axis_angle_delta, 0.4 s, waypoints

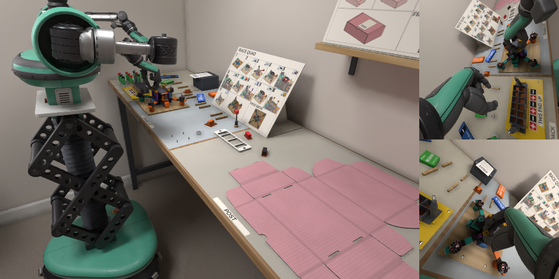R 359 133 93, 0 0 -100, 100 -1 0, 6, tips 14 35 124, 24 58 125, 6 54 124, -10 42 56, -22 42 51. L 384 353 185, 0 0 -100, -63 77 0, 21, tips 15 -22 125, 16 -72 125, 6 -44 75, -10 -40 66, -21 -39 60. Base. Camera 2 -1163 494, 40 79 -47, 89 -46 -1

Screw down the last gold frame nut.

right position: 0.0 0.0 0.1; rotation: -0.94 -0.05 0.33 0.3; gripper: 0.8; thumb: 0.0 -0.1 0.0; index: 0.0 0.2 0.0; middle: 0.0 0.2 0.0; ring: 0.0 0.0 0.0; little: 0.1 0.0 0.0
left position: 0.0 0.0 0.0; gripper: 2.1; thumb: 0.0 0.0 0.0; index: 0.0 0.1 0.0; middle: -0.1 0.0 0.1; ring: 0.0 0.0 0.0; little: 0.0 0.0 0.0
base: 0.0 0.0 0.0
